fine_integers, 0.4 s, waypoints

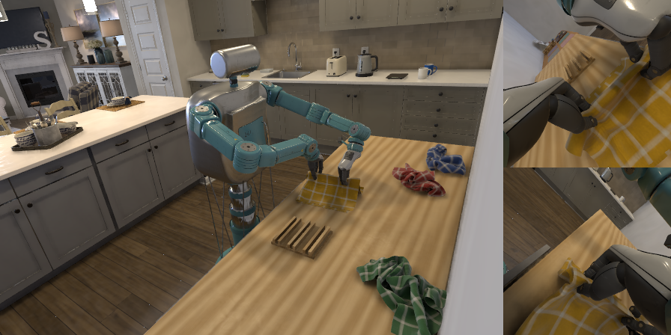R 425 40 935, 1 0 -100, 2 100 0, 0, tips 14 36 124, 19 50 125, 4 50 126. L 559 34 934, -2 0 -100, 4 100 0, 0, tips 13 -35 124, 21 -48 125, 4 -49 124. Base. Camera 985 -1141 1616, -56 71 -43, 81 57 -11
42501,3962,93520,287,31353,-6,0,1351,3569,12446,1928,5000,12527,422,4956,12563,55916,3446,93418,-693,-31178,18,0,1317,-3514,12443,2100,-4834,12499,373,-4865,12423,0,0,0

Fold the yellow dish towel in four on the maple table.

42480,3948,97616,291,31375,-11,0,1643,5454,11806,1947,3755,12003,477,4308,12217,55941,3458,97646,-698,-31173,38,0,1692,-5316,11792,1951,-3617,11964,457,-4504,12233,7,-3,-1
